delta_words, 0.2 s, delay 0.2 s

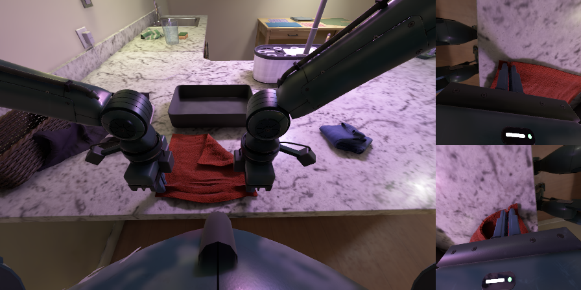R 79 360 213, 2 100 0, -2 0 -100, 5. L -139 360 212, -1 100 0, 3 0 100, 5. Base. Head 0 46. Camera 1287, 0 72 70, 100 0 0

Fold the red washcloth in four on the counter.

R right 1 up 62 away 36 tipaway 0 open 1 L up 62 away 36 ccw 1 open 2 B500500500
